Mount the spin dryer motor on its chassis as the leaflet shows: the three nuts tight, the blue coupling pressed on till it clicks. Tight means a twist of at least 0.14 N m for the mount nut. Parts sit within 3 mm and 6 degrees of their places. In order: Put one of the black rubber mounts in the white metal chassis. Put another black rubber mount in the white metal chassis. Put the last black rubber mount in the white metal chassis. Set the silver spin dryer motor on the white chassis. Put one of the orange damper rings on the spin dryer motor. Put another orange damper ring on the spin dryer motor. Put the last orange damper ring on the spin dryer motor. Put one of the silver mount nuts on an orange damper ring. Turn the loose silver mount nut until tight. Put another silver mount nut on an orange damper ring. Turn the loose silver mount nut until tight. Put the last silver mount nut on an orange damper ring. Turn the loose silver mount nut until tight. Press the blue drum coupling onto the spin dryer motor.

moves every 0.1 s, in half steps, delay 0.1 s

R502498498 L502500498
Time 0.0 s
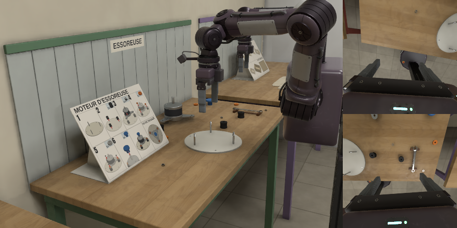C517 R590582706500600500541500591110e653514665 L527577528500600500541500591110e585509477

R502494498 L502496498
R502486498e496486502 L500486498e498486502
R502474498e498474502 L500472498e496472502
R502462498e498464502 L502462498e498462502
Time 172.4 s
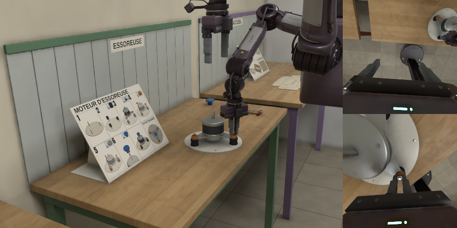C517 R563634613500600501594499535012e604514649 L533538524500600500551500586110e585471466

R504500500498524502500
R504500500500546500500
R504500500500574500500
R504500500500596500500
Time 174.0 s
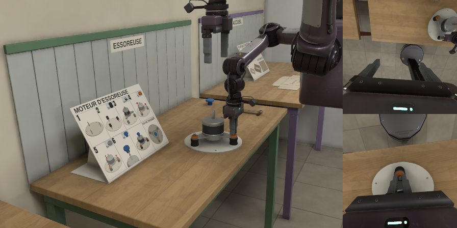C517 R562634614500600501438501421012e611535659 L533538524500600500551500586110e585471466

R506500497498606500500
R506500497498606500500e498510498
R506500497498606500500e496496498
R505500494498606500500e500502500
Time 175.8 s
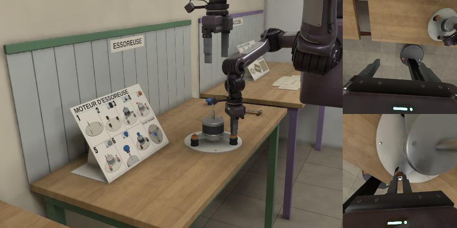C517 R563634614500600500482500598012e613540660 L533538524500600500551500586110e585471466

hold
hold
R502498500
R502492500e498486500
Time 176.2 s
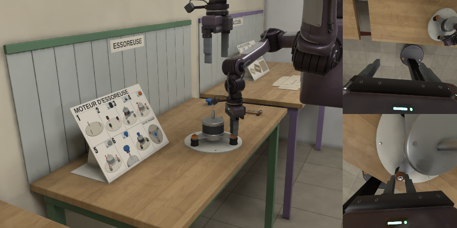C517 R563635614500600500483500598025e613540660 L533538524500600500551500586110e585471466

R502484500e494476497
R508476505500496500500e500468502
R515470512500488500508e511468509
R527468527500474500500
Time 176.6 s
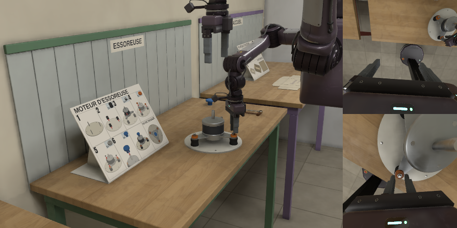C517 R563631614500600500480500598025e613535660 L533538524500600500551500586110e585471466

R540474542500458500500
R552494556500444500500
R562514565500434500500
R558528560500436500500
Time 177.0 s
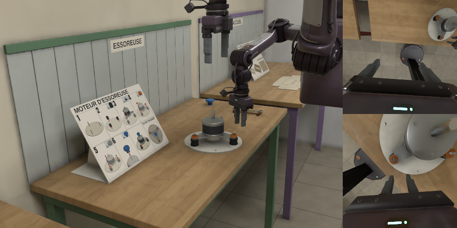C517 R573628624500600500447500585033e623530667 L533538524500600500551500586110e585471466

R547534549500444500500e546498519
R533528534500460500500e531502511
R520516518502476500500e515502506
R511508507502488500500
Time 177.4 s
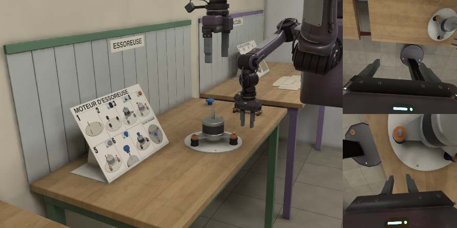C517 R582634634500600500420500560033e634531672 L533538524500600500551500586110e585471466

R504502502500496500500
hold
hold
hold
B504498500
